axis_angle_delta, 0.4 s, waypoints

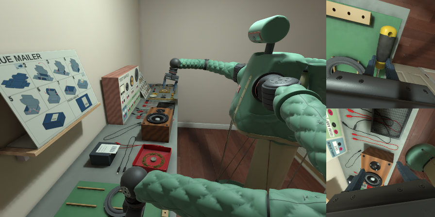R 622 -298 1084, 20 23 -95, -86 -42 -28, 88. L 625 624 843, 0 0 -100, -4 100 0, 26. Base. Camera 495 952 1443, 13 -91 -40, -99 -14 1

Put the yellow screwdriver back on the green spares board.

right position: -0.1 0.0 0.0; rotation: 0.68 -0.73 -0.06 0.1
left position: -0.1 -0.1 -0.1; rotation: -0.49 -0.55 0.67 0.1; gripper: 0.0
base: 0.0 0.0 0.0
